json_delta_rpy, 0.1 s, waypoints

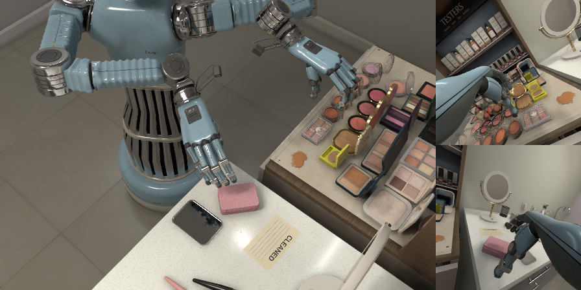R 528 306 68, 11 43 -90, 93 27 24, 108, tips 16 23 126, 25 155 127, 7 155 127, -11 156 122, -28 156 103. L 342 549 114, 22 18 -96, -52 -81 -27, 58, tips 16 -52 128, 25 -126 127, 7 -127 127, -11 -127 122, -28 -130 106. Camera 1083 350 934, -57 -6 -82, -11 99 0

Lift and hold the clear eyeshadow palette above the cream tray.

{"right": {"position": {"x": 1.5, "y": 24.1, "z": -8.0}, "rotation": {"roll": -2.4, "pitch": -0.6, "yaw": 2.5}}, "left": {"position": {"x": -2.9, "y": 9.6, "z": -12.0}, "rotation": {"roll": 3.1, "pitch": 3.3, "yaw": -0.9}, "thumb": {"thumb_x": -0.1, "thumb_y": 0.0, "thumb_z": 0.0}, "index": {"index_x": 0.0, "index_y": -0.6, "index_z": 0.0}, "middle": {"middle_x": -0.3, "middle_y": -0.5, "middle_z": 0.0}, "ring": {"ring_x": -0.1, "ring_y": 0.0, "ring_z": 0.1}, "little": {"little_x": 0.0, "little_y": 0.0, "little_z": 0.2}}}
